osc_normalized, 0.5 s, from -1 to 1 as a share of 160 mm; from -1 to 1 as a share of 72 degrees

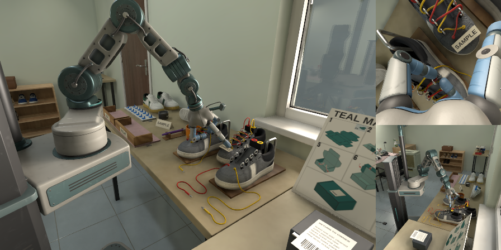R 512 -170 83, 39 -14 -91, -85 31 -42, 13, tips 0 -16 127, 124 0 138, 0 16 128, -124 0 138. Base. Camera -229 -583 456, 77 54 -35, 58 -82 0

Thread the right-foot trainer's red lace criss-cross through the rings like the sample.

[0.002, 0.000, -0.006, 0.000, 0.000, 0.000, 0.95, 0.000, 0.024, 0.001, 0.000, 0.000, 0.000, 0.000, -0.037, -0.004, 0.000, 0.000, 0.000, 0.000, 0.000, 0.000]
